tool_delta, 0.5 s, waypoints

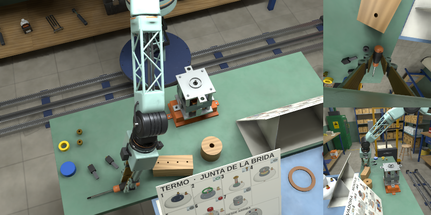R -164 1251 460, -30 93 -23, 33 -12 -94, 33. Base. Camera 1286, -2 85 53, 100 3 0

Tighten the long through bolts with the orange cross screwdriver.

R500500500500501500515 B500501500
